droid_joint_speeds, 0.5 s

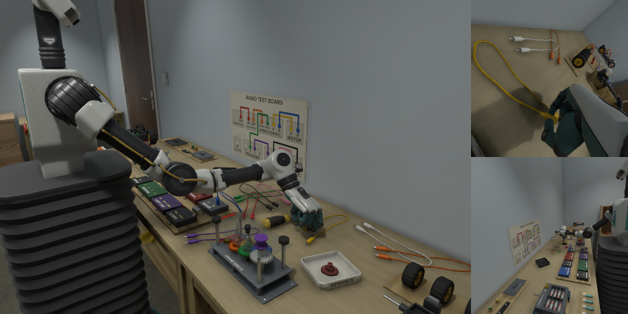R joints 40 18 52 -23 -80 63, 545 -503 18, -13 -4 -99, 28 -96 1, 0, tips 17 36 105, 18 57 108, 6 44 64, -10 42 56, -22 41 51. Torso joints 341. Base. Camera -94 -1087 533, 53 79 -31, 83 -56 -3

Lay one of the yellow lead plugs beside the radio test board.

[-0.04, 0.02, 0.18, 0.04, -0.08, -0.09, 1.00, 0.001, 0.000, 0.002, 0.000, 0.000, 0.002, 0.000, 0.002, 0.000, -0.002, 0.001, 0.001, 0.000, 0.000, 0.000, 0.000, 0.000, 0.000, 0.000]
